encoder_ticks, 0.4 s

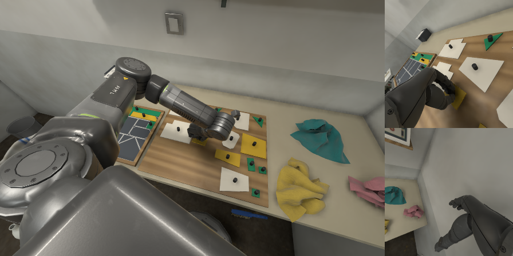R joints 159 58 -104 75 -94 115 -145, 350 -465 622, 0 0 -100, 87 -50 0, 96, tips 15 -12 123, 21 106 124, 4 106 125, -13 107 122, -28 104 102. L joints 80 36 -109 112 55 -104 154, 393 218 41, 0 0 -100, -31 -95 0, 5, tips 15 -34 124, 24 -55 126, 6 -55 125, -10 -40 62, -21 -39 56. Torso joints 366. Base. Head 33 52. Camera 56 39 601, 51 34 -79, 55 -84 0
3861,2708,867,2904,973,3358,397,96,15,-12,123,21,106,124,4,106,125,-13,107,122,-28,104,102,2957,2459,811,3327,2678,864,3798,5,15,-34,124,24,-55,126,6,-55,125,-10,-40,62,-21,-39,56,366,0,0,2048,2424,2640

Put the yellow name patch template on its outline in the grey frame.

3861,2709,867,2907,974,3358,400,96,15,-12,123,21,106,124,4,106,125,-13,107,122,-28,104,102,3009,2642,795,3425,2654,880,3721,0,16,-45,121,23,-49,124,6,-51,124,-10,-41,58,-21,-39,54,367,0,0,2048,2424,2639
